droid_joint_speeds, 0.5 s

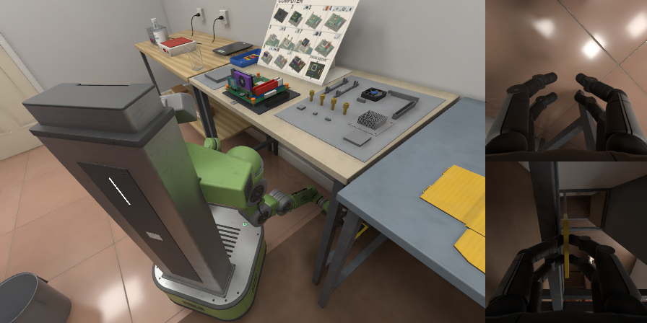R joints 31 7 40 18 54 118 -104, 290 -614 197, -61 -79 -1, -1 -1 100, 0, tips 18 -8 146, 18 9 146, -18 8 146, -18 -8 146. L joints -14 -31 80 68 112 158 36, 421 110 249, 0 0 -100, 0 100 0, 28, tips 18 22 146, 18 -22 147, -18 -23 147, -18 22 146. Torso joints 40. Base. Camera -385 -411 1193, 68 31 -66, 30 -95 -13

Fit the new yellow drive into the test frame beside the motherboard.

[-0.25, -0.33, 0.53, 0.23, 0.33, 0.24, -0.36, 1.00, 0.000, 0.000, 0.000, 0.000, 0.000, 0.000, 0.000, 0.000, 0.000, 0.000, 0.000, 0.000, 0.00, 0.00, 0.00, 0.00, 0.00, 0.00, 0.00, 0.78, 0.000, 0.000, 0.000, 0.000, 0.000, 0.000, 0.000, 0.000, 0.000, 0.000, 0.000, 0.000, 0.000, 0.000, 0.000, 0.000]
